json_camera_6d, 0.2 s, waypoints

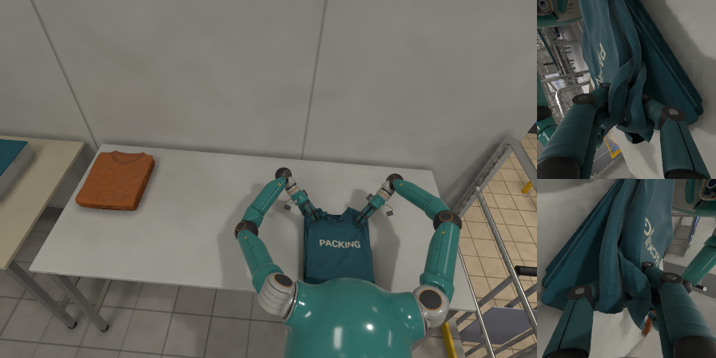R 392 192 1515, -64 77 9, -34 -18 -92, 3, tips 0 -11 146, 12 9 147, -12 9 148. L 197 178 1515, 57 82 8, -34 15 93, 2, tips 0 10 145, 12 -10 149, -12 -7 148. Base. Camera 1332, 4 -67 -74
{"right": {"position": [0.392, 0.192, 1.515], "rotation": [0.689, 0.617, -0.380, -0.345, -0.183, -0.921], "gripper": 0.003, "thumb": [0.000, -0.011, 0.146], "index": [0.012, 0.009, 0.147], "middle": [-0.012, 0.009, 0.148]}, "left": {"position": [0.197, 0.178, 1.515], "rotation": [-0.749, 0.552, -0.368, -0.344, 0.151, 0.927], "gripper": 0.002, "thumb": [0.000, 0.010, 0.145], "index": [0.012, -0.010, 0.149], "middle": [-0.012, -0.007, 0.148]}, "base": [0.000, 0.000, 0.000]}

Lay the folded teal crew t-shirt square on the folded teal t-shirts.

{"right": {"position": [0.393, 0.193, 1.522], "rotation": [0.678, 0.606, -0.416, -0.364, -0.215, -0.906], "gripper": 0.000, "thumb": [0.000, 0.021, 0.126], "index": [0.012, -0.016, 0.134], "middle": [-0.012, -0.018, 0.133]}, "left": {"position": [0.197, 0.178, 1.522], "rotation": [-0.738, 0.540, -0.405, -0.371, 0.176, 0.912], "gripper": 0.000, "thumb": [0.000, -0.020, 0.127], "index": [0.012, 0.019, 0.133], "middle": [-0.012, 0.019, 0.133]}, "base": [0.000, 0.000, 0.000]}
